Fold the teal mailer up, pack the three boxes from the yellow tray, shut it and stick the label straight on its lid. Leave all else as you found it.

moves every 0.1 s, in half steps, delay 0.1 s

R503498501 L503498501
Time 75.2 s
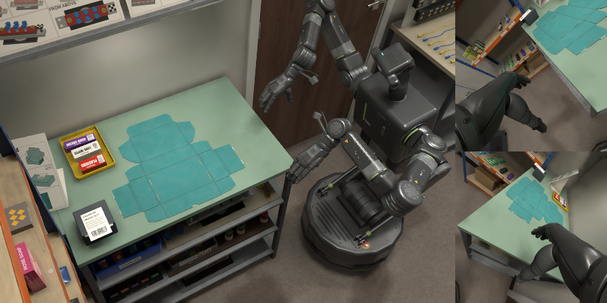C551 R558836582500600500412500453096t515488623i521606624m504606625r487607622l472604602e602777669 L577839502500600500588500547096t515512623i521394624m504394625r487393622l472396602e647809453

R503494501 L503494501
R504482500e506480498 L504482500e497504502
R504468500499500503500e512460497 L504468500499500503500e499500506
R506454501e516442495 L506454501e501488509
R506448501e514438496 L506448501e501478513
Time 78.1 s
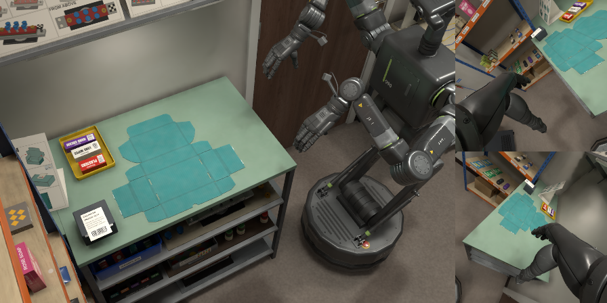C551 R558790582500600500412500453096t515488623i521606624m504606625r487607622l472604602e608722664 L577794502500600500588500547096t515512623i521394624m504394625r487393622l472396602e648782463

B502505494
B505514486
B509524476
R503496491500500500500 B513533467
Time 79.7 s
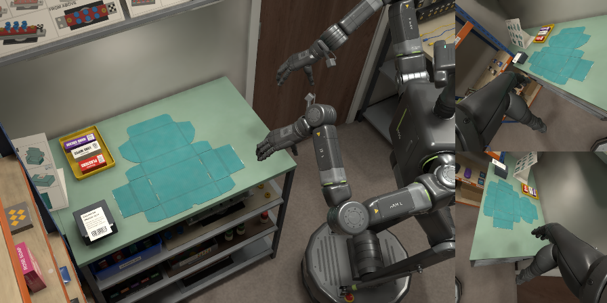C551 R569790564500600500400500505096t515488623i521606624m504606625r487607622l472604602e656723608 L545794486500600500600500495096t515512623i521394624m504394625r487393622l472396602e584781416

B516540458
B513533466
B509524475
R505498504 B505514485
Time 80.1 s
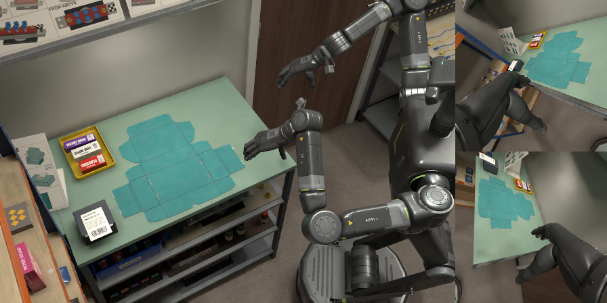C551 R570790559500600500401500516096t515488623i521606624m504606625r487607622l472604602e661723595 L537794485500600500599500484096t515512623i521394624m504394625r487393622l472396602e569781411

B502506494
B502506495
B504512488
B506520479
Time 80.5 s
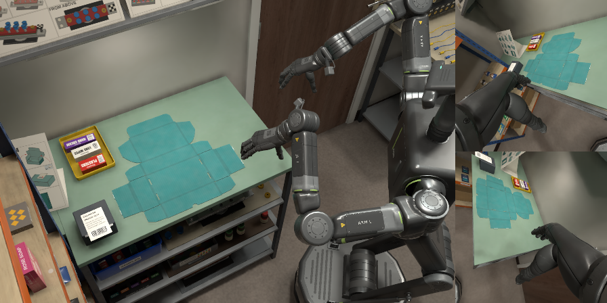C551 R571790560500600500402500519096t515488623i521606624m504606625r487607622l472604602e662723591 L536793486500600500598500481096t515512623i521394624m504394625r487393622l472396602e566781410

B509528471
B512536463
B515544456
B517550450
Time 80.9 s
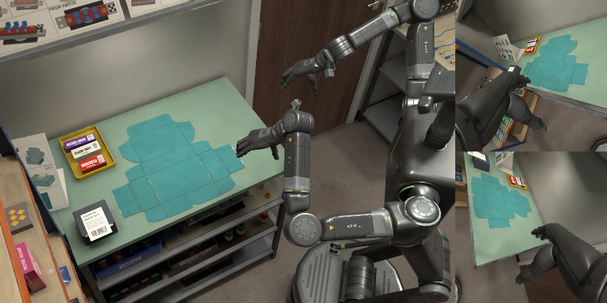C551 R572790555500600500404500528096t515488623i521606624m504606625r487607622l472604602e666722577 L530794485500600500596500472096t515512623i521394624m504394625r487393622l472396602e552782406

B519554444
B521558439
B523563435
B524566433
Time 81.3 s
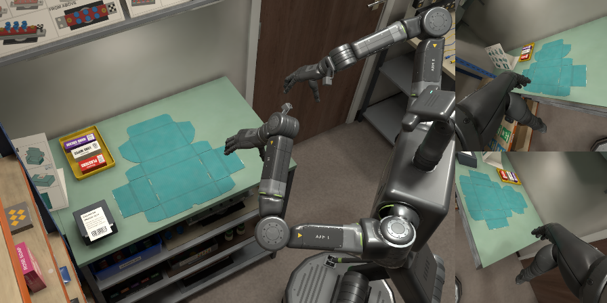C551 R573790548500600500410500544096t515488623i521606624m504606625r487607622l472604602e670723554 L521793486500600500590500456096t515512623i521394624m504394625r487393622l472396602e527782405

B525568430
B526569429
B526568430
B525567431
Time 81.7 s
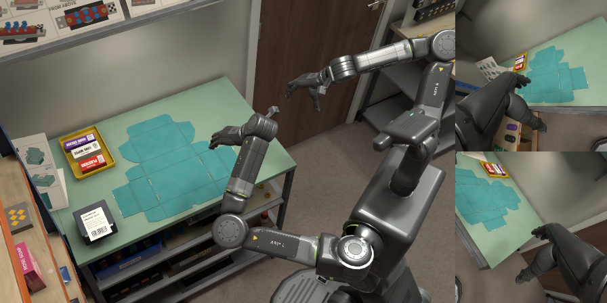C551 R572790538500600500421500561096t515488623i521606624m504606625r487607622l472604602e668723525 L508793488500600500579500439096t515512623i521394624m504394625r487393622l472396602e498782409

B524565432
B523562435
B522560438
B520555443
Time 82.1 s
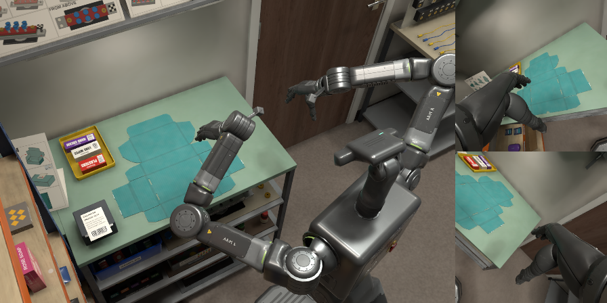C551 R570790531500600500434500575096t515488623i521606624m504606625r487607622l472604602e662723498 L497794495500600500566500425096t515512623i521394624m504394625r487393622l472396602e473781418

B518550449
B515544454
B512537462
B510531468
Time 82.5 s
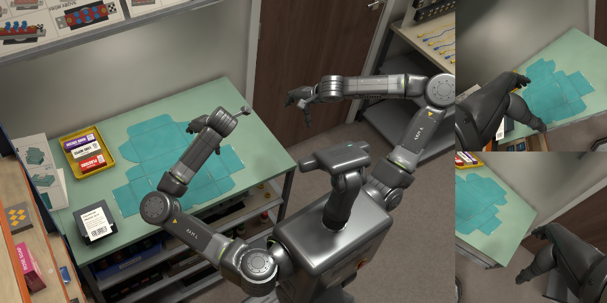C551 R567790525500600500446500584096t515488623i521606624m504606625r487607622l472604602e654723481 L489794500500600500554500416096t515512623i521394624m504394625r487393622l472396602e456781427

B508523477
B505515485
B502507493
hold
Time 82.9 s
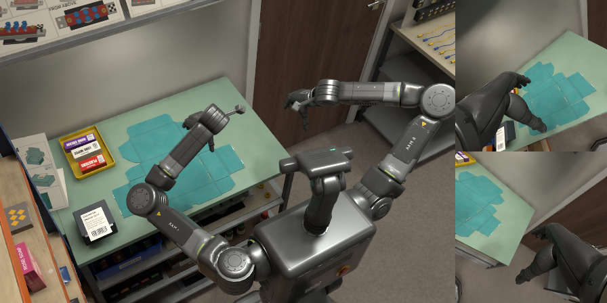C551 R565790523500600500451500587096t515488623i521606624m504606625r487607622l472604602e651723475 L486794503500600500549500413096t515512623i521394624m504394625r487393622l472396602e450781431

hold
hold
hold
hold
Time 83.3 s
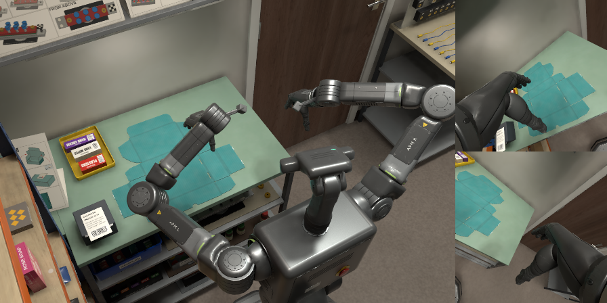C551 R567790523500600500451500587096t515488623i521606624m504606625r487607622l472604602e651723475 L488793503500600500549500413096t515512623i521394624m504394625r487393622l472396602e450781431

hold
hold
hold
L460514500506504498500e472498463
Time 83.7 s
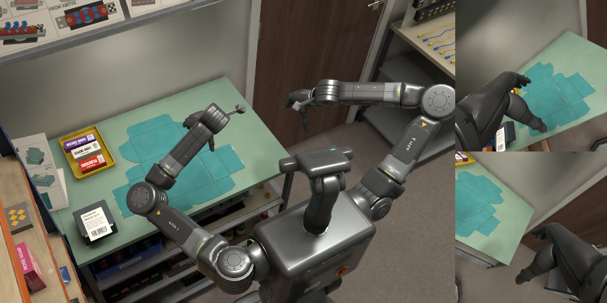C551 R566790523500600500451500587096t515488623i521606624m504606625r487607622l472604602e651723475 L487794503500600500549500413096t515512623i521394624m504394625r487393622l472396602e450782431

L418532502512506500500e447512429
L392552503515508497500
L396566500515508497500
L404570502515508497500e470564427
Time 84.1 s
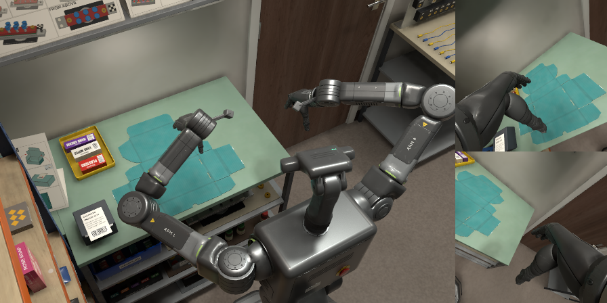C551 R566790523500600500451500587096t515488623i521606624m504606625r487607622l472604602e651723475 L473801504501600507545505411096t515512623i521394624m504394625r487393622l472396602e441787417

L408572505513508499500
L411574505513508499500
L410574503513508499500
L410574503513508499500
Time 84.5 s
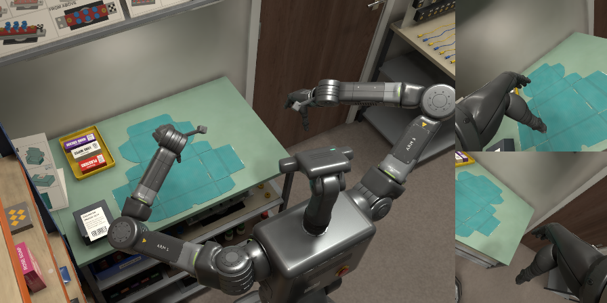C551 R566790523500600500451500587096t515488623i521606624m504606625r487607622l472604602e651723475 L455815506503599515540513409096t515512623i521394624m504394625r487393622l472396602e437797404

L410572503513506499500
L410574503513506499500
L410574503516506499500
L410574503516508499500
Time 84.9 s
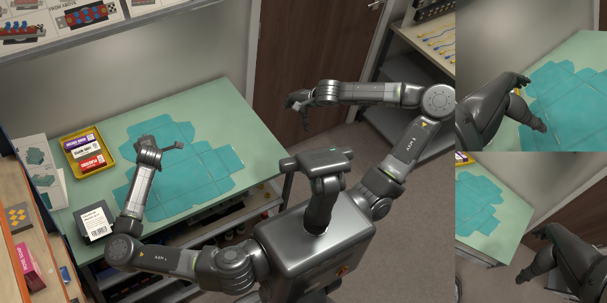C551 R566790523500600500451500587096t515488623i521606624m504606625r487607622l472604602e651723475 L438830508505597523536520409096t515512623i521394624m504394625r487393622l472396602e436803396

L410574503513508499500
L408572505513508499500
L406572506513506499500
L407570507516506499500
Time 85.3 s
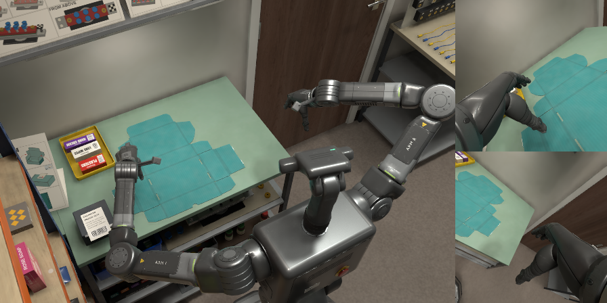C551 R566790523500600500451500587096t515488623i521606624m504606625r487607622l472604602e651723475 L420844509508595531531527409096t515512623i521394624m504394625r487393622l472396602e438808395

L413564506514506500500
L443542503
L477518501
L497500499501502502500
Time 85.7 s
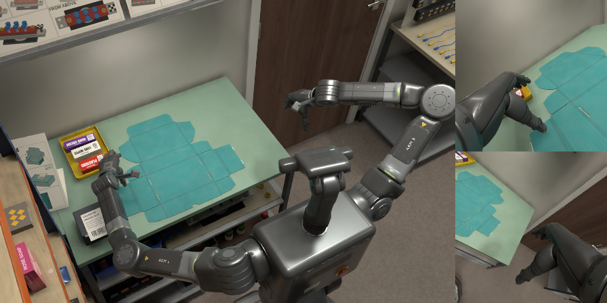C551 R566790523500600500451500587096t515488623i521606624m504606625r487607622l472604602e651722475 L406855511510592538528534410096t515512623i521394624m504394625r487393622l472396602e441812401

hold
hold
hold
hold
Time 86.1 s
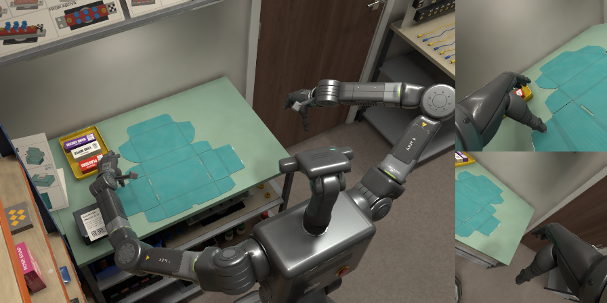C551 R566790523500600500451500587096t515488623i521606624m504606625r487607622l472604602e651722475 L406855510510592538527534410096t515512623i521394624m504394625r487393622l472396602e441812401

hold
L503496498
L503494498
hold
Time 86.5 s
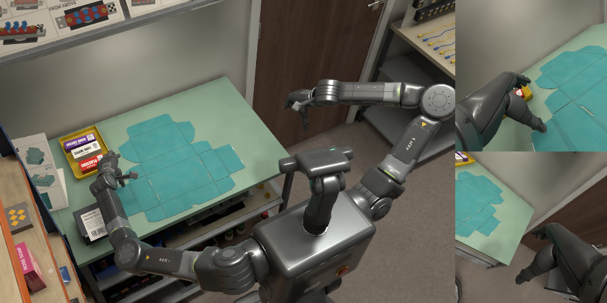C551 R566790523500600500451500587096t515488623i521606624m504606625r487607622l472604602e651722475 L406855511510592538527534410096t515512623i521394624m504394625r487393622l472396602e441812401

hold
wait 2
R503496501
R509494506499504503500
R518492513500508507500
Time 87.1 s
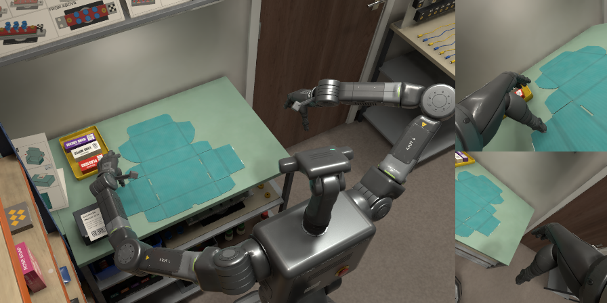C551 R566790524500600500452500588096t515488623i521606624m504606625r487607622l472604602e651723475 L406854511510592538527534410096t515512623i521394624m504394625r487393622l472396602e441812401

R526490522498514511500
R536486529497518514500
R545486537496522517500
R553486542497524521500
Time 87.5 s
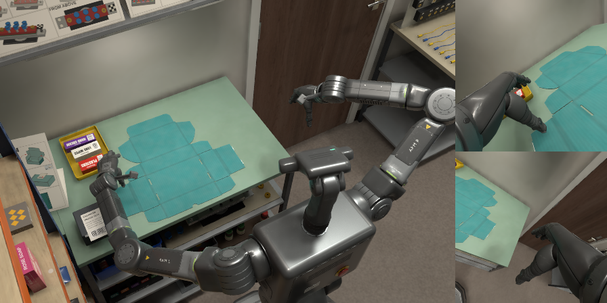C551 R573787530489599499464497593096t515488623i521606624m504606625r487607622l472604602e657727474 L406854511510592538527534410096t515512623i521394624m504394625r487393622l472396602e441812401

R561492547495528525500
R567496552491532527500
R571504552488532529500
R574514552486534533500
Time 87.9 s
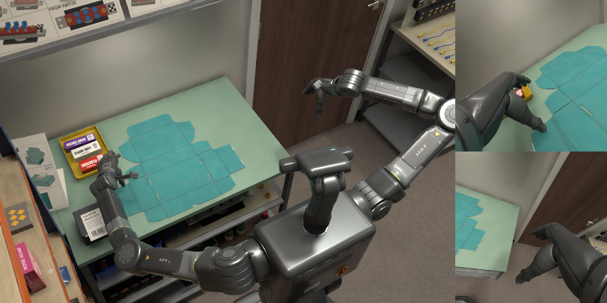C551 R583787539473596497481498598096t515488623i521606624m504606625r487607622l472604602e668738473 L406854511510592538527534410096t515512623i521394624m504394625r487393622l472396602e441812401

R573526551484534534500
R567540549481534536500
R558554546479532537500
R544568543478528536500
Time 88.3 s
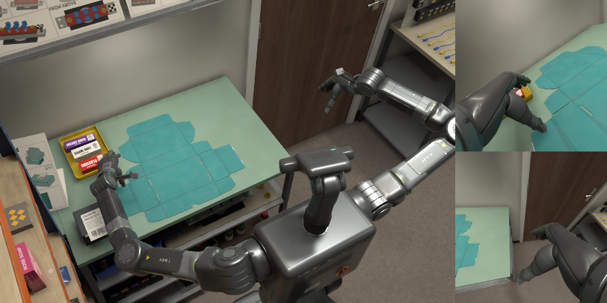C551 R596794548449586494503508600096t515488623i521606624m504606625r487607622l472604602e677758472 L406854511510592538527534410096t515512623i521394624m504394625r487393622l472396602e441812401

R526582540475524535500e512616516
R506594534472522534500e499622520
R481604529472518534500e483632530
R455606522470512531500e470628531
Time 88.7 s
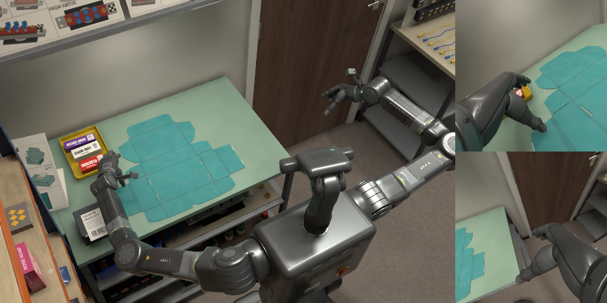C551 R597811556429570489513528595096t515488623i521606624m504606625r487607622l472604602e678781476 L406854511510592538527534410096t515512623i521394624m504394625r487393622l472396602e441812401

R424604515472506530500e450620541
R400602507473500524500e435612544
R383594504481494519500e422604545
R376582506498484508500
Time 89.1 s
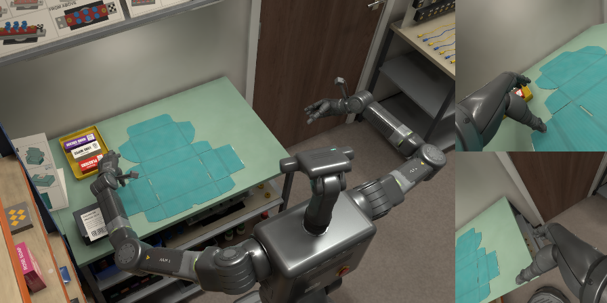C551 R577832558418553477506547588096t515488623i521606624m504606625r487607622l472604602e666803484 L406854511510592538527534410096t515512623i521394624m504394625r487393622l472396602e441812401

R374574514519476500500
R376562522538470490500e397578535
R379554523549468483500e392568529
R379546518554468480500e389560524
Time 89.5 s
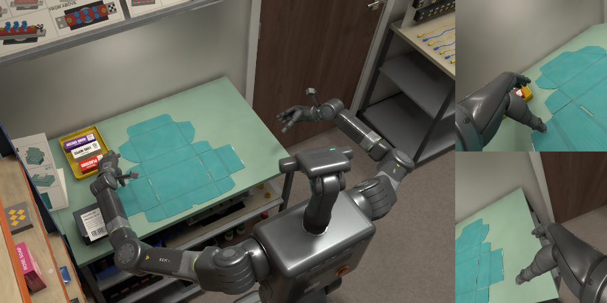C551 R556844562425561474491529595096t515488623i521606624m504606625r487607622l472604602e647819492 L406854511510592538527534410096t515512623i521394624m504394625r487393622l472396602e441812401

R377538512554468480500e389550519
R377530505553468478500e390540514
R379522500550468478500e392530510
R384512494548470479500e396522505
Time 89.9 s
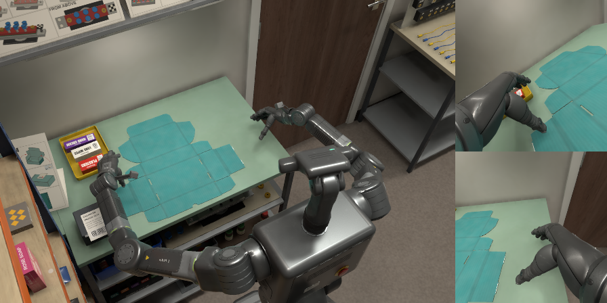C551 R529851564442580484469496595096t515488623i521606624m504606625r487607622l472604602e625827495 L406854511510592538527534410096t515512623i521394624m504394625r487393622l472396602e441812401

R388506489546470480500e403516501
R397500483543472482500e409512499
R405496482540476484500e417506496
R417492482535480485500e427502494
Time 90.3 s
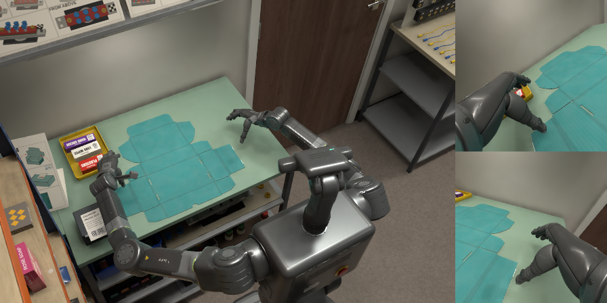C551 R512852562453588496453479585096t515488623i521606624m504606625r487607622l472604602e608829496 L406855511510592538527534410096t515512623i521394624m504394625r487393622l472396602e441812401

R426488481532482487500e435500494
R437488483527484487500e445498495
R450490485522486490500e453498494
R464490488517490494500e465496494
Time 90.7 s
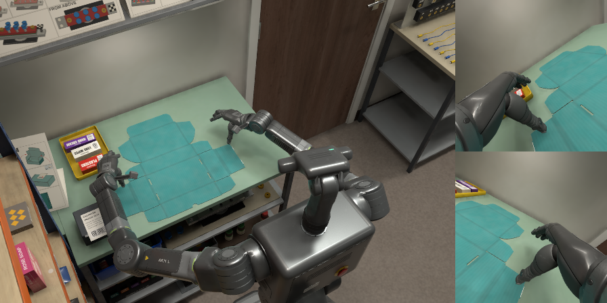C551 R498851560461592508441468574096t515488623i521606624m504606625r487607622l472604602e597829495 L406855510510592538527534410096t515512623i521394624m504394625r487393622l472396602e441812401

R477492491509494496500e478498495
R490494495506496498500
hold
hold
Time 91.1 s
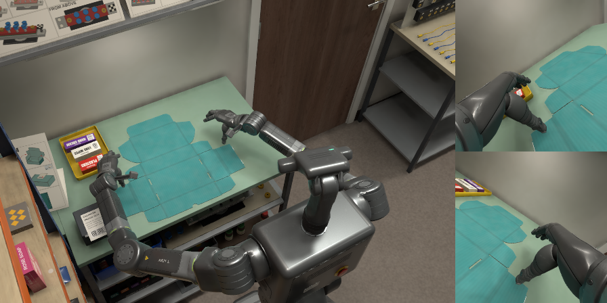C551 R495850559462592512438466570096t515488623i521606624m504606625r487607622l472604602e594829494 L406855511510592538527534410096t515512623i521394624m504394625r487393622l472396602e441812401

R503498498
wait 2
Lt514491502i501494498m500497500
Lt545464498i502482491m500486497r499494498l499499499
Lt560434481i504473484m500477494r498484493l497496498
